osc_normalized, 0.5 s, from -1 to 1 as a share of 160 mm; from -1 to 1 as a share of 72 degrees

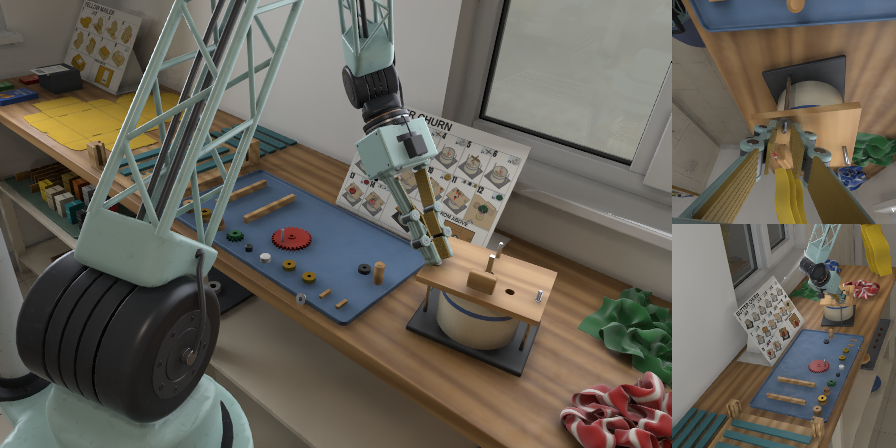R 618 -29 162, -13 -65 -75, 98 -20 0, 21. Base. Camera -148 -395 716, 67 53 -53, 65 -76 7

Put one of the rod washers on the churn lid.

[0.000, 0.001, 0.003, 0.000, 0.000, 0.000, 0.61, 0.000, 0.000, 0.000]
